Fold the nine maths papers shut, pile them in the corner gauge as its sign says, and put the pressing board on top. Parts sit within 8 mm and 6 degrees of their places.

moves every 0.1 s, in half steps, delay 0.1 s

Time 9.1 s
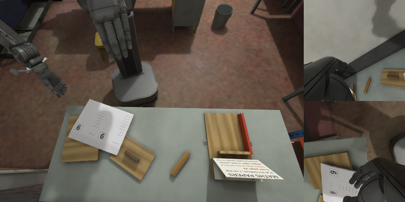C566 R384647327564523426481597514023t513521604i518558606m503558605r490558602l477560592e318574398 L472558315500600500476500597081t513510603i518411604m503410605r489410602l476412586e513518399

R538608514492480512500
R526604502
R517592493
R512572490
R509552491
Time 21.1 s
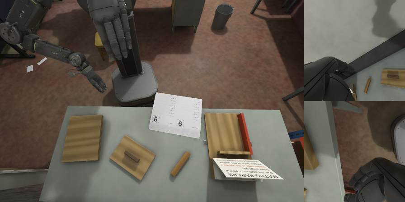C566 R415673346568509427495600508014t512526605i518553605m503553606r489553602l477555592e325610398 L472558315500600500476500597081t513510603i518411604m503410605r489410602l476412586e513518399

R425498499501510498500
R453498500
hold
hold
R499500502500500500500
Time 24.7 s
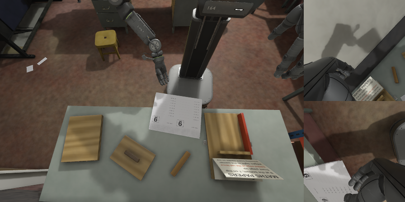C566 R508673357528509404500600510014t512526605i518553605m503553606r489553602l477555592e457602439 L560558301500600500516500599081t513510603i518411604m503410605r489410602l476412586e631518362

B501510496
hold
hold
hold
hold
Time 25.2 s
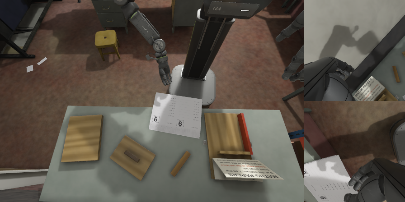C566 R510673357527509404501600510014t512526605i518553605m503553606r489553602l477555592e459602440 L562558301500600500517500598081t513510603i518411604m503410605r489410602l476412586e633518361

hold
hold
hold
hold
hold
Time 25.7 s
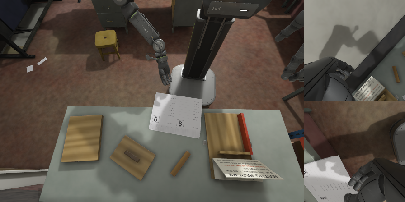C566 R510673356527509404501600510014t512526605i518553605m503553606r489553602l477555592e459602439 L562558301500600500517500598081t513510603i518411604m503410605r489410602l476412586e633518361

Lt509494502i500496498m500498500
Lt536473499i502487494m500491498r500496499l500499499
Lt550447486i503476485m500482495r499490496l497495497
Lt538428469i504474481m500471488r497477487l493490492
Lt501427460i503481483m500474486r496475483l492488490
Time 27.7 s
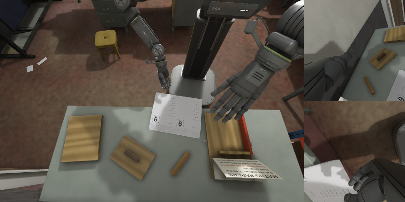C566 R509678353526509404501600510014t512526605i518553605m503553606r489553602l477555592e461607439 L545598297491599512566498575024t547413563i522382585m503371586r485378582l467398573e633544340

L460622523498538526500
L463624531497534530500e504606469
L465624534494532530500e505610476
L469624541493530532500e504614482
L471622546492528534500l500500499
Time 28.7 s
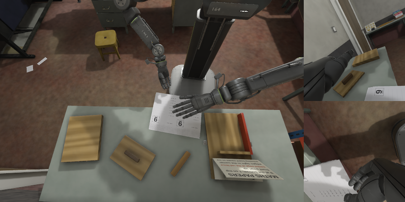C566 R509678353526509404501600510014t512526605i518553605m503553606r489553602l477555592e461607439 L530650314452587511582541540024t547413563i522382584m503371586r485378582l467400576e634590334

L504602573480494532500l499496496e495592524
L511604579478490532500e508620537
L521602586476486531500
L530598590476478526500i500498497l500500499
L539592593476472522500
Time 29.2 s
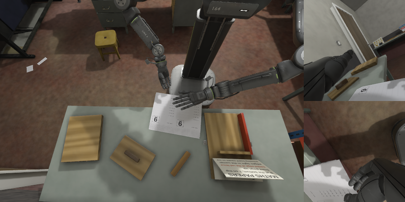C566 R509678353526509404501600510014t512526605i518553605m503553606r489553602l477555592e461607439 L531672330432573495567565536024t547413563i522381584m503371586r485378582l466398573e635613342

L548582597478466514500l500499498
L558570600478464505500e525592572
L565558603479460498500e524580574
L573552602480460495500e529580586
L567556591482464496500i501498497e533580601
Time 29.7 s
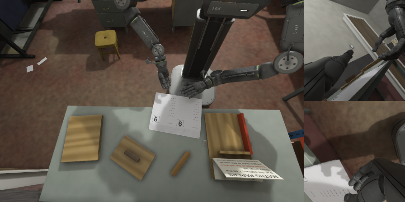C566 R509678353526509404501600510014t512526605i518553605m503553606r489553602l477555592e461607439 L542689350433565465552576539024t547413563i522382584m503371586r485378582l467399574e641634358

L552570563487472496500e520574601
L533578534490482497500e495556582
L515578505e475534552
L503564488e467520531
L497546483e472512520
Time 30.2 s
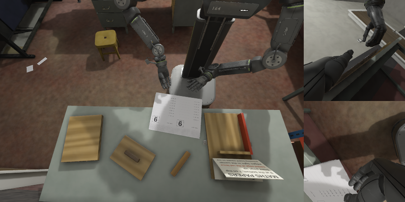C566 R509678354526509404501600510014t512526605i518553605m503553606r489553602l477555592e461607439 L551704359441563449547578541024t547413563i522382584m503371586r485378582l467398574e640645374

L497528488e484508514
hold
Ll500501500
hold
L502500501
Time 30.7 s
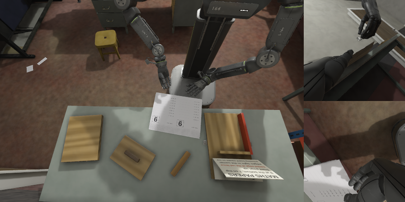C566 R509678354526509404501600510014t512526605i518553605m503553606r489553602l477555592e461607439 L550709357441563449547578541024t547413563i522382584m503371586r485378582l467399575e638646376

Ll499497496
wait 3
Ll500498497
hold
hold
R503500499 L502502492i500498497
L500504482
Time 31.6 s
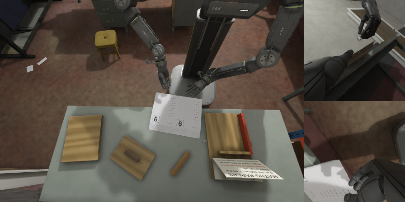C566 R509678353526509404501600510014t512526605i518553605m503553606r489553602l477555592e461607439 L550709357441563449547578541024t547413563i522381584m503371586r485378582l467399574e638646376

L499504479
R501498498 L498504481
R501498498 L498500486
L499498488
R503500499 L501494494
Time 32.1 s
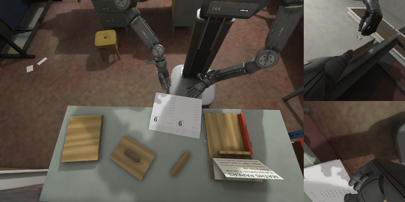C566 R509678353526509404501600510014t512526605i518553605m503553606r489553602l477555592e461607438 L550710353441563449547578541024t547413563i522382584m503371586r485378582l467399574e637646375

R504500497 L502492496
L501488498
R501498498 L502484501
R501498498 L502476501
R501498498 L503470499
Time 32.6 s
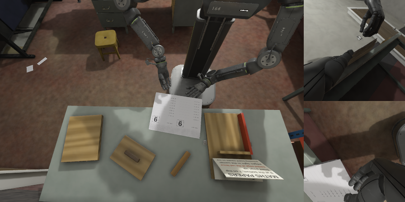C566 R509678352526509404501600510014t512526605i518553605m503553606r489553602l477555592e461608438 L550707352441563449548578542024t547413563i522382584m503371586r485378582l467398574e639645373

L499462497
R501500498 L500458496l500501500e520484477
R499500488 L500460496
R497498479 L500468496
R494496462 L500480496l499497496
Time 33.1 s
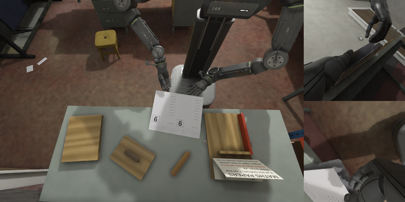C566 R509678350526509404501600510014t512526605i518553605m503553606r489553602l477555592e461608437 L550699351442563449548578542024t547413563i522381584m503371586r485378582l467401576e643642369

R492496452 L501488498
R494498457
R494498471
R498498486
hold
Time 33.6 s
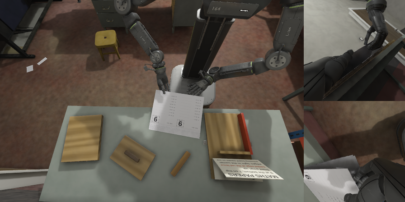C566 R507678342526509404501600510014t512526605i518553605m503553606r489553602l477555592e462610432 L549698351441563449547578541024t547413563i522381584m503371586r485378582l467399574e644642369

hold
Rt500504500i500497500m500497500r500497500l500497500
Rt500506500i500495500m500494500r500495500l500494500
Rt500506500i500495500r500495500
Rt500506500i500495500m500494500r500495500l500494500
Rt500506500i500495500m500494500r500495500l500494500
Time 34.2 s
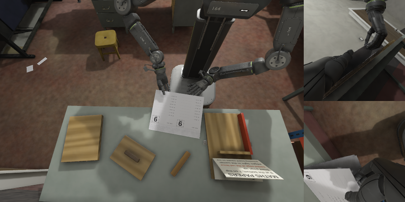C566 R507678342526509404501600510004t513531605i518548605m503548606r489549602l477549592e462610432 L549698351441563449547578541025t547413563i522381584m503371586r485378582l467399574e644642369

Ri500494500m500494500r500495500 Li500499499
Rt500504498i500498499m500499499r500494500l501495500
R502496501t501509496i500496498m500499498 Li500498498
R502492501498502499500t502513494i499495496m500498497
R502484501496500500500t502514494i500497497r501498499 L502502501l501500500
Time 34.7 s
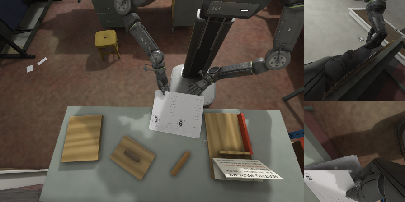C566 R507678342526509404501600510000t513534605i518543606m503544605r489542603l477542592e461610432 L549698351441563449547578541025t547413563i522380582m503371586r485378582l467398574e644642369

R503474504490500502500t501514495i500494497m500497499r501497499l500498500 L503506499i500499499
R502456505487500505500i500492497 L505506494
R503442508486500506500t500512496i499491497m501496499r500498499 L511504486l499500500
R505442509487500509500 L518498473502500496500l499497497
R506450510489500508500 L525494463505498494500
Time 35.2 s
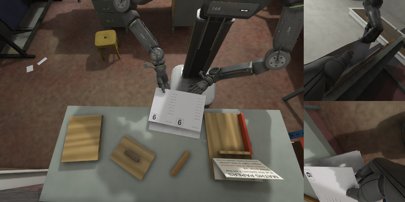C566 R507670343526503403499600502000t513535604i518545606m503543605r489541602l477540592e460606435 L550699349441563449548578541026t547413563i522379581m503371586r485378582l467399575e644641368

R505466507 L532488449510498489500
R502478505496500503500 L536486444512496488500l500500499
L527488458510498489500
R502494501 L515492478
Ll499498497
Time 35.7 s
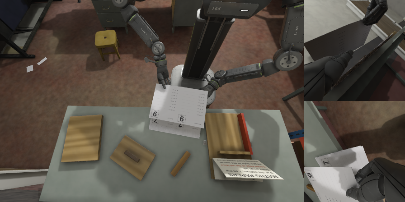C566 R508664344526500403495600499000t513535605i518545606m504543605r489540602l477540592e459604436 L556697339447571453552571547026t547413563i522379581m503371586r485378582l467399575e651637363

hold
hold
hold
R516496494 L520474496504498497500e523480485
R533492487501498503500 L538448490506498492500
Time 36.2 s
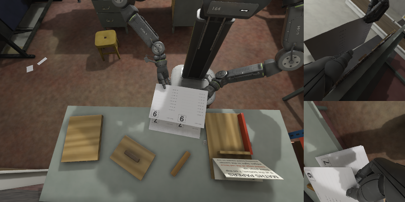C566 R508664343526500403495600498000t513535605i518545606m504543605r489540602l477540592e459604435 L557696339448571453553570548026t547413563i522379581m503371586r485378582l467399574e652636363

R556488476501496503500 L562428481510498489500
R572486471501494503500 L578420476511498487500
R584486465501492503500 L592418471512498488500
R592486462501492503500 L598416468510498489500
R594488462501492503500 L601416467510500489500e599402497
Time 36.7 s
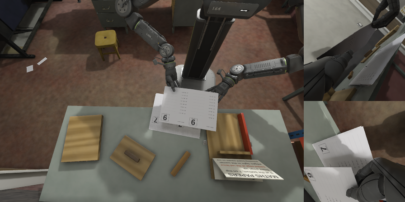C566 R523662337530501405493600499000t513535605i518545606m504543605r489540602l477540592e464615428 L574680333456580459558561554026t547413563i522379581m503371586r485378582l467398574e672621358

R595490460501492503500 L600414464510500489500
R594492459500492504500 L590408462512500488500l500501500
R594494459501492503500 L577404457512500488500
R594498462501492503500 L558406455512500488500
R594498462501490503500 L542412454511500487500l500497496
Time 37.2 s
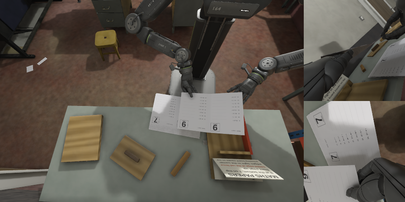C566 R544660327535502406491600499000t513536604i518546606m504543605r489540602l477540592e475628414 L593660324464587466563550559026t547413563i522379581m503371586r485378582l467401576e690598360

R594502462501490503500 L526426457510502489500e516414490
R594502462501490503500 L512440461512504490500e489402468
R594504462501492503500 L504462460512504488500e465390448
R594506463501492503500e578532445 L501480456511506487500e448394443
R593510461500492504500 L500504451510506485500e445420449
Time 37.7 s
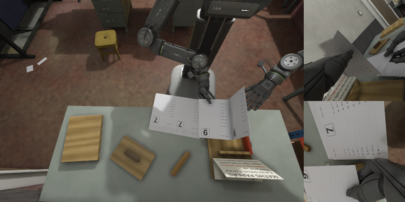C566 R565661318541503409489599499000t513536604i518546606m504543605r489540602l477540592e491636400 L597649315470592475569539561026t547413563i522379581m503371586r485378582l467399574e687577354

R588516461503492504500 L500526451510506485500e444456455
R576524463503494504500 L501548456510506485500e451492463
R557536470505496504500 L502562463511508487500e456514467
R536540480505498504500 L496568471511508487500
R521542488505500503500 L486566482511508487500
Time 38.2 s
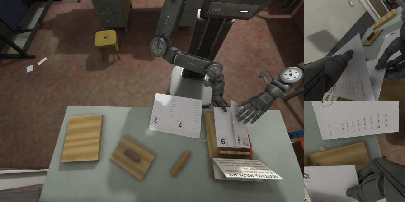C566 R580668310545507411486599500000t513536604i518546606m504543605r489540602l477540592e505641391 L597660306478596484576527560026t547413563i522379581m503371586r485378582l467399574e677574345

R512544490507500504500t499511496 L483552494510506485500
R505546489509500504500 L485536504511504483500
R503538490513500506500 L492522507510504485500
R502528492514500507500t499509497i500493498m500498499 L495516506507504490500
R505516494516500508500t500503499i500498499m500499499 L498510504505502494500
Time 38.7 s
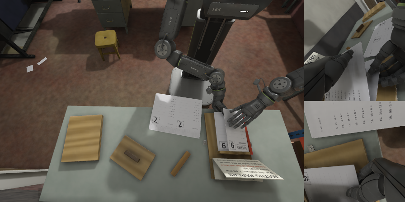C566 R582677308544515412482598508000t513535605i518546606m504543605r489540602l477540592e510641388 L595668306488599492580514558026t547413563i522379581m503371586r485378582l467398574e665572339

R505508494521500508500t500499500i500501500m500501500r500501500 L499508502
R505506494524502505500t500499500i500502500m500501500r500501500l500502500 L499506502l500501500
R505506494529504501500t500498500i500502500m500502500r500502500l500503500
R507506499531506495500t500498500i500502500m500503500r500503500l500503500e517476470 L501504503
R510504503531506495500t500494500i500505500m500506500r500507500l500506500e514470467 L501502503498500499500l499497496
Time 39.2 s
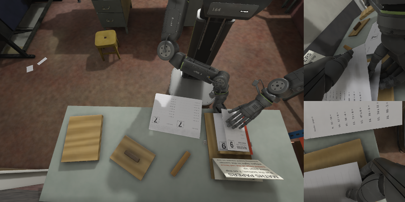C566 R583680307542532415480595526002t513533605i518548606m504546605r489543602l477543592e513638383 L595670306489599494580512558026t547413563i522379581m503371586r485378582l468401576e663572338

R522502515523504498500t500491499i500507499m500507500r500508500l499514501e517476470 L501502503
R532500529517502502500t500493499i500505499r500508500l500511500e519482474 L499504502
R540498546t500497500i500501500r500506500e515490483 L500506500
R538498559 L498512499
R520496559496500498500 L499542497
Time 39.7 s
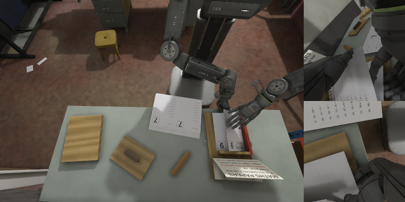C566 R590680314541542419481591537015t513525604i518554606m504552605r489553602l477555592e516634378 L595672306490599493580512558026t547413563i522379581m503371586r485378582l467399574e663573338

R500492555491500496500 L498574495501500498500
R483490543487500494500 L500592496504500493500
R477490533489500495500 L503588495508500488500
R472492522491500496500 L507566495507500490500
R465492516493500496500 L512542495
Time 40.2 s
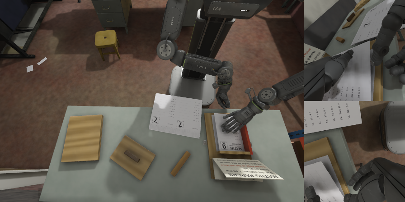C566 R588679322542535416484594531015t513525605i518553606m504553605r489554602l477555592e510637384 L596689304495600497581506558026t547413563i522379581m503371586r485378582l467399574e658586337

R461492512495500497500 L513520491
R456490508495500497500 L511508483
R451492500 L506502474m500501501
R447494494496500498500 L501500470e485506495
R461496494 L502500477e485502495
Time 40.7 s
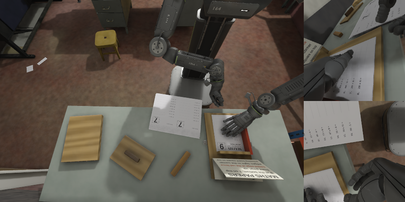C566 R578677323542531415486595528015t513526605i518553606m504553605r489554602l477555592e500635388 L598691300495600497581506558026t547413563i522379581m505370584r485378582l467398574e658590337

Ll500501500e487498496
L501498498501498498500m498501501
hold
Lm497502502l499497496
Lm497503502
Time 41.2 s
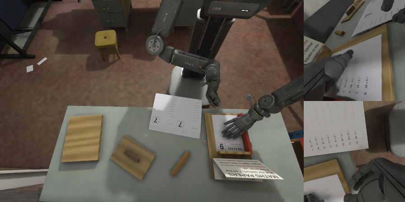C566 R576677323542531415486595527015t513526605i518553606m504553605r489554602l477555592e498634388 L598691298496600497581505559026t547413563i522379581m504370584r485378582l467400576e656589337

Lm497503503
hold
R489498513498502499500 L499496502496498503500m498501501e514510507
R469498532494506495500 L496486503492496512500m498502502l500498497e535520515
R445500553488512492500 L489468508487492518500m499503503e543512517
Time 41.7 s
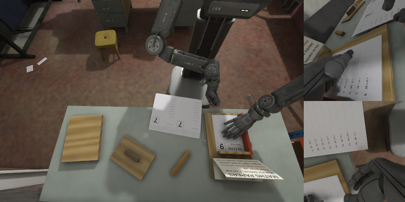C566 R574677325542529414487596526015t513525605i518553606m504553605r489554602l477555592e496634390 L598691298493600495580508559025t547413563i522379581m502372585r485378582l467399574e658590338

R425500568485516490500 L475446519483486521500m501500501e533490510
R411500572482518491500 L460444541483486521500
R403500571482518491500 L447462568486490515500m502499499
R401500565484516492500 L440486591489496513500
R400500560486514493500 L436500604490498511500e489540504
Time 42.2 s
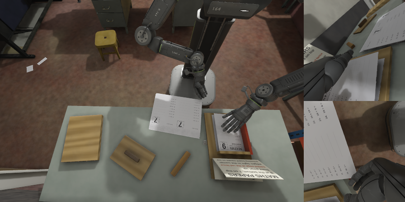C566 R555676339532516407496599516015t513526605i518553606m504553605r489554602l477555592e481633410 L589682308481597483573525563025t547413563i522379581m504372586r485378582l467399574e662588338

R396500554487512494500 L433504610490500511500e499568515
R394500548489510495500 L433506610489500513500e504586524
R390500542 L433510610489500514500e495594529
R389502535496504498500 L433514610488500516500e488600534
R391504527 L431518609487500518500e477606542
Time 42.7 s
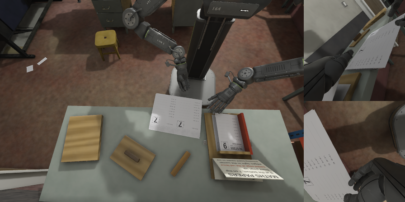C566 R531676349526509404501600510015t513526605i518553606m504553605r489554602l477555592e466619427 L574684331472593475570537561025t547413563i522379581m504372586r485378582l467398574e660606343

R397506519 L430522606484500519500
R410508512 L430532602480500523500
R425508508 L431542595478500527500l500501500
R445506504 L434550581474500530500e445608576
R463504502 L442558559473500532500e446600583
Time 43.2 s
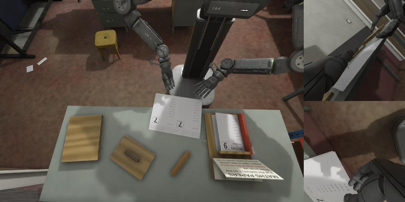C566 R512678352526509404501600510015t513526605i518553606m504553605r489554602l477555592e460607433 L558691352457582462562557554025t547413563i522379581m504372586r485378582l467400576e650629355

R478502500 L457570534473500532500l499497496e453588588
L471582515476502526500e445568580
L484580501481502520500e446552569
L494570495486502515500e451540559
L498550495e467528544
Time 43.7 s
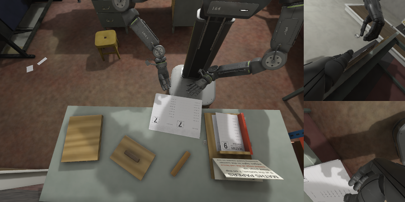C566 R509679352526509404501600510015t513526605i518553606m504553605r489554602l477555592e460605433 L550707355443565450549576543025t547413563i522379581m504372586r485378582l467399574e639644372

L502528496496500505500
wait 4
R501498503
hold
hold
L502498501
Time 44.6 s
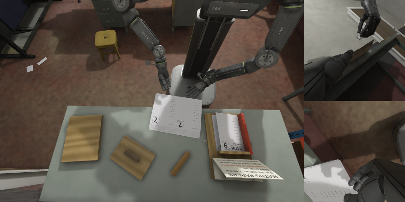C566 R509679352526509404501600510015t513526605i518553606m504553605r489554602l477555592e460605433 L550710355442563449548578541025t547413563i522379581m504372586r485378582l467398574e637646375

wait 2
L498498490l500501500
L495498482
R501498498 L494498479
L496496485l499497496
L500494491
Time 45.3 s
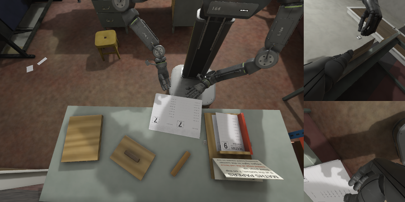C566 R509679351526509404501600510015t513526605i518553606m504553605r489554602l477555592e460605433 L549710351442563449548578541025t547413563i522379581m504372586r485378582l467400576e636645374

R501500498 L502492496
L503488499
L502484501l500498497
R500498500 L500476500
L501470498
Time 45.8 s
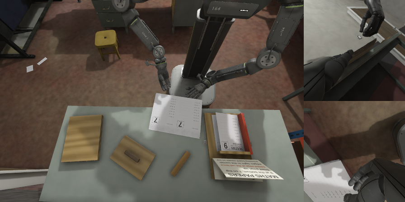C566 R509679351526509404501600510015t513526605i518553606m504553605r489554602l477555592e460605433 L549707351442563449548577542025t547413563i522379581m504372586r485378582l467399574e638645373

R500498500 L502462496
R499498497 L500456496e520486477
R499498488 L500460496
R497498479 L500468496
R495498464 L502480496
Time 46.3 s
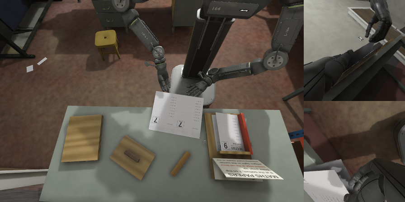C566 R508679349526509404501600509015t513526605i518553606m504553605r489554602l477555592e460606432 L549699350442563449548577542025t547413563i522379581m504372586r485378582l467399574e642642369

R494498453 L501488498
R494498457
R495498469
R498498486
hold
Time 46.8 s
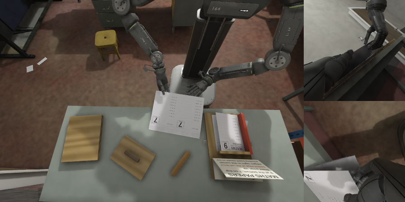C566 R506679341526509404501600510015t513526605i518553606m504553605r489554602l477555592e460607428 L549698349442563449548577541025t547413563i522379581m504372586r485378582l467399574e643641368

hold
Rt500504500i500496500m500498501r500498500l500497500
Rt500506500i500494500m500496501r500495500l500494500
Ri500494500m500495500
Rt500505500i500494500m499494500r500495500l500494500 Ll500501500
Rt500505500i500494500m499494500r500495500l500494500
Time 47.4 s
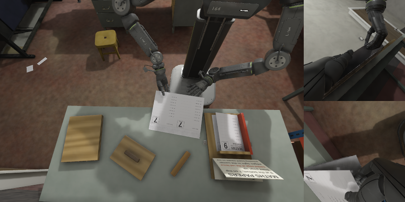C566 R506678341526509404501600510004t513531605i518547606m504548606r489549602l477549592e460607428 L549698349442563449548578541025t547413563i522379581m504372586r485378582l467398574e643642368

Rt500505500m500494500r500495500
R502496501t500503499i499496499m500499499r500492500l500495499 Ll499497496
Rt501508497i499495498m500499499l500496499
R502492501t501513495i499493497m500498498l500497500 L502500501
R502484501496500500500t501513495r501498499 L502502501
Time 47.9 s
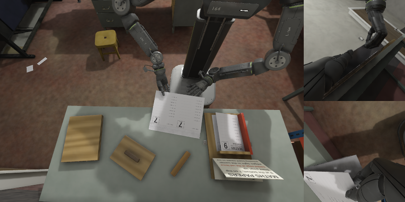C566 R507678341526509404501600510000t513533605i517544606m503544605r489541603l477542591e460607428 L549698349442563449548578541025t547413563i522379581m504372586r485378582l467399575e643642368

R501474503490500502500t501513495i500492497m501497499r501497499l500498500 L503508504
R502456505487500505500l500499500 L505520513l500498497
R504444511486498506500i499491497r501498499 L505530522
R504442511487498509500m500498499r501498499 L505540522
R504452511489500508500 L506546516
